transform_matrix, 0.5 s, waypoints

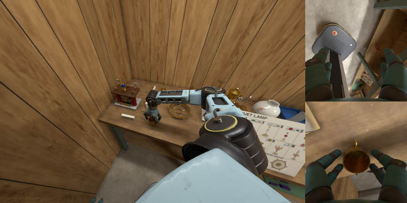R 441 -350 825, -1 1 -100, -98 -20 0, 61, tips 19 -39 131, 19 39 131, -19 39 131, -19 -39 131. L 240 171 787, 11 -37 -92, 67 -65 34, 112, tips 19 66 131, 19 -66 131, -19 -66 131, -19 66 131. Base. Head -42 45. Camera 113 -56 1453, 53 -47 -71, -67 -74 0
right matrix: 0.200 -0.980 -0.005 0.441 -0.980 -0.200 0.006 -0.350 -0.007 0.004 -1.000 0.825; gripper: 0.061; thumb: 0.019 -0.039 0.131; index: 0.019 0.039 0.131; middle: -0.019 0.039 0.131; ring: -0.019 -0.039 0.131
left matrix: 0.731 0.674 0.108 0.240 0.658 -0.654 -0.374 0.171 -0.181 0.345 -0.921 0.787; gripper: 0.112; thumb: 0.019 0.066 0.131; index: 0.019 -0.066 0.131; middle: -0.019 -0.066 0.131; ring: -0.019 0.066 0.131
base: 0.000 0.000 0.000
head: -0.731 0.784

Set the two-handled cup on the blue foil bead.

right matrix: 0.199 -0.980 0.000 0.440 -0.980 -0.199 0.000 -0.350 0.000 0.001 -1.000 0.822; gripper: 0.039; thumb: 0.019 -0.027 0.131; index: 0.019 0.027 0.131; middle: -0.019 0.027 0.131; ring: -0.019 -0.027 0.131
left matrix: 0.731 0.674 0.107 0.240 0.658 -0.654 -0.374 0.171 -0.182 0.344 -0.921 0.787
